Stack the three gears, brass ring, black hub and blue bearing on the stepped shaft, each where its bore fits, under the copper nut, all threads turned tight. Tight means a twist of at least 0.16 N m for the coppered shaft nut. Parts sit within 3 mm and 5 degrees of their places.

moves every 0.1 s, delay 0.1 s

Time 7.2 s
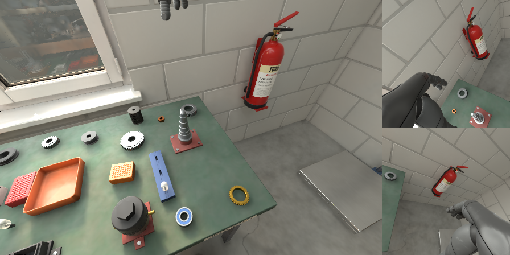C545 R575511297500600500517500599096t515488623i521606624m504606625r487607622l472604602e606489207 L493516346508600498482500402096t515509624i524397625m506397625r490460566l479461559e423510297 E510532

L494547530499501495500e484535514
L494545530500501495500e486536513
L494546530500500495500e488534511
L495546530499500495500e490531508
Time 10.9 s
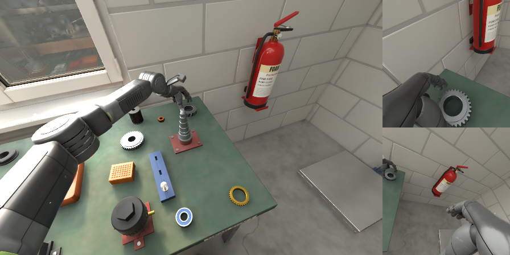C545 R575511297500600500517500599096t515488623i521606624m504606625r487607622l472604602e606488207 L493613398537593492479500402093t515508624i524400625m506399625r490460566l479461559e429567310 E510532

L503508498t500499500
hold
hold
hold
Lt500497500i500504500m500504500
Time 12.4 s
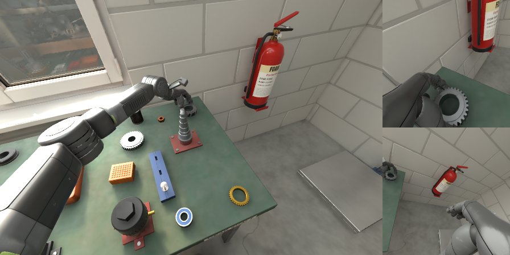C545 R575511297500600500517500599096t515488623i521606624m504606625r487607622l472604602e606488207 L493615398536593492478500402072t515497625i524409626m506409625r490460564l479461557e430568310 E510532

Lt503460494r500500497
Lt503460494i498521499r500500497l501499498
L500494498l501499498
L500486497r500500497l501499498
L500473492r500500497l500500498e489486500
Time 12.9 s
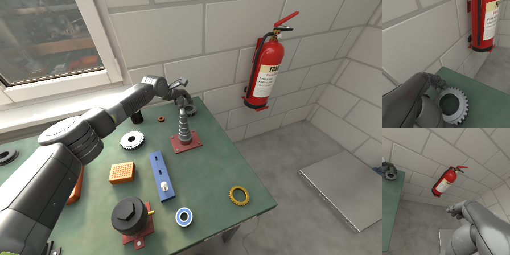C545 R575511297500600500517500599096t515488623i521606624m504606625r487607622l472604602e606488206 L494614397536593491478499402072t515496625i524409626m506410625r490460561l479460555e430567310 E510532

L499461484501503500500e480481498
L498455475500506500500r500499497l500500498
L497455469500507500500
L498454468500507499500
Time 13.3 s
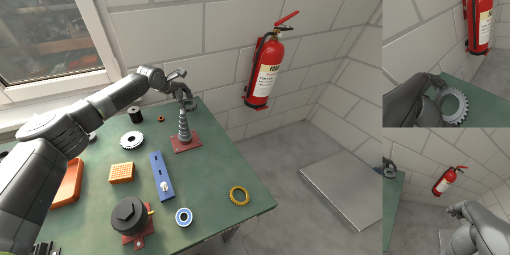C545 R575510297500600500517500599096t515488623i521606624m504606625r487607622l472604602e606488206 L493598388535593490472500404072t515496625i524409626m506410625r490459557l479460552e420560308 E510532

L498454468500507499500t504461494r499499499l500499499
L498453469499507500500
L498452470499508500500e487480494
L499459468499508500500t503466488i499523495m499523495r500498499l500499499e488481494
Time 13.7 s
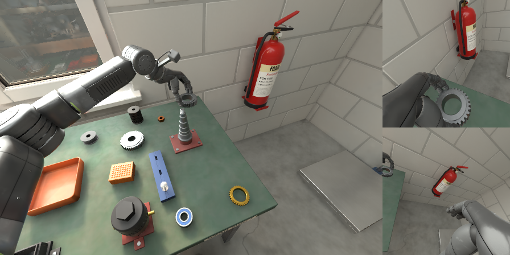C545 R575510297500600500517500599096t515488623i521606624m504606625r487607622l472604602e606488207 L493581377535593487464500407028t517468622i522426625m506424623r490459557l478459551e412553305 E510532

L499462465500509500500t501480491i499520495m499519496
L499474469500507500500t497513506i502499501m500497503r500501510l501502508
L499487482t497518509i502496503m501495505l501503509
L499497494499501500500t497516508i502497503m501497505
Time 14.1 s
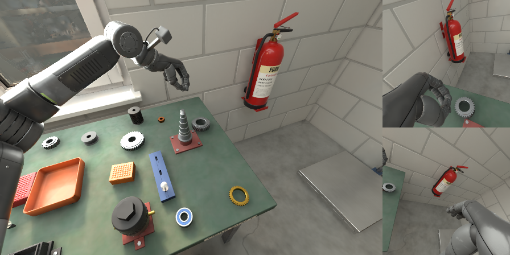C545 R575511297500600500517500599096t515488623i521606624m504606625r487607622l472604602e606489207 L492569365533593484455500411004t517456620i523438624m506436623r490459561l479460555e407549303 E510532

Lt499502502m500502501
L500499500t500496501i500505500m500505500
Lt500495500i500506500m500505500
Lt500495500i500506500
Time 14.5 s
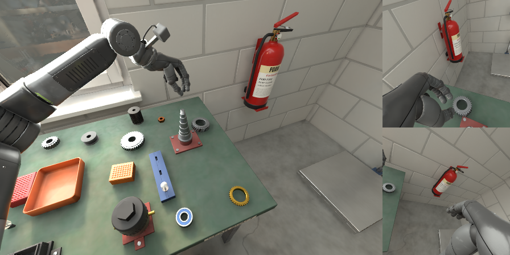C545 R575511297500600500517500599096t515488623i521606624m504606625r487607622l472604602e606489207 L492569365533593483455500411011t515464625i524439626m506437625r490459566l479461560e407549303 E510532

Lt500495500i500506500m500505500
Lt500499500i500503500m500502500
Lt500510500i500493500m500495500
Lt500517500i500485500m500488500
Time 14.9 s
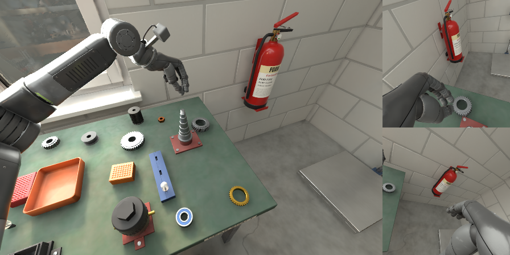C545 R575511297500600500517500599096t515488623i521606624m504606625r487607622l472604602e606489207 L492569365533593483455500411001t515459625i524445626m506442625r490459566l479461560e407549303 E510532

Lt500520500i499485500m500484500
Lt500520500i500481500m500482500
Lt500519500i500482500m500482500
Lt500519500i500480500m500482500
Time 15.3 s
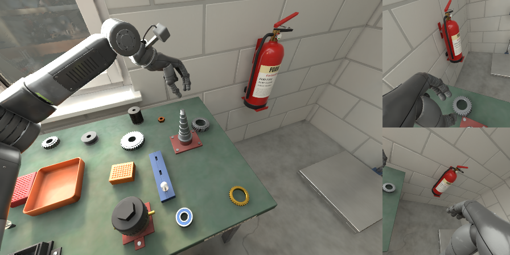C545 R575511297500600500517500599096t515488623i521606624m504606625r487607622l472604602e606489207 L492569365533593483455500411044t515482625i524424626m506423626r490459566l479461560e407549303 E510532

Lt500519500i500482500m500482500
Lt500517500i500485500m500483500
Lt500512499
Li500494499
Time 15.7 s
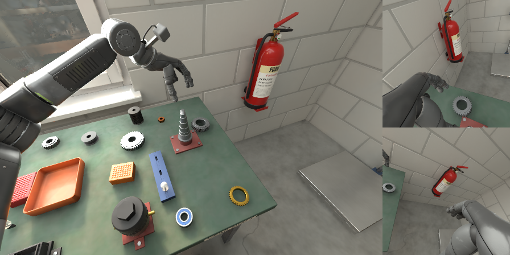C545 R575511297500600500517500599096t515488623i521606624m504606625r487607622l472604602e606489207 L492569365533593483455500411089t515506625i524401626m506401626r490459566l479461560e407549303 E510532

R500499499
R502499498
R506498497501502501500
R512497495501503503500
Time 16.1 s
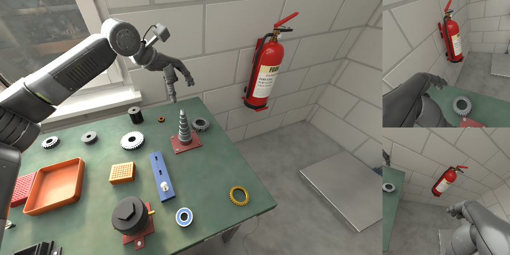C545 R576511297499600500518500598096t515488623i521606624m504606625r487607622l472604602e607489206 L492569365533593483455500411096t515509624i524397625m506398626r490459566l479461560e407549303 E510532

R517496493502504504500e507506489
R523496490503506505500e508509485
R528496488503507506500e510512482
R532498486503508508500e513516482
